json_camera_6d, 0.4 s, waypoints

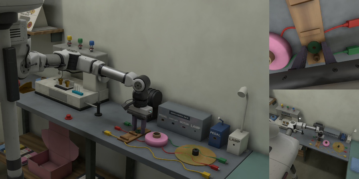R 18 184 1573, -5 95 32, -78 -24 58, 37. Base. Camera 708, 5 -94 -33
{"arm": {"position": [0.018, 0.184, 1.573], "rotation": [-0.628, 0.220, -0.747, -0.776, -0.241, 0.582], "gripper": 0.037}, "base": [0.000, 0.000, 0.000]}

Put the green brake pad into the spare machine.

{"arm": {"position": [0.018, 0.184, 1.572], "rotation": [-0.628, 0.219, -0.747, -0.777, -0.241, 0.582], "gripper": 0.031}, "base": [0.000, 0.000, 0.000]}
